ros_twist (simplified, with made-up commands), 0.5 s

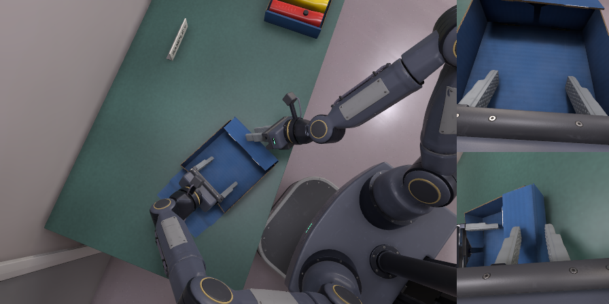R 470 -42 66, 63 37 -69, -11 -84 -54, 32. L 475 101 17, -10 -80 -59, -99 12 0, 92. Base. Camera 375 175 972, 13 -14 -98, -77 -64 -1

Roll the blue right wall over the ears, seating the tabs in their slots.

right_twist: {linear: {x: 0.006, y: 0.039, z: -0.035}, angular: {x: -0.65, y: 0.08, z: 0.01}}
right_gripper: {position: 0.032}
left_twist: {linear: {x: 0.000, y: 0.001, z: 0.000}, angular: {x: 0.00, y: 0.00, z: 0.00}}
left_gripper: {position: 0.092}
cmd_vel: {linear: {x: 0.000, y: 0.000}, angular: {z: 0.000}}
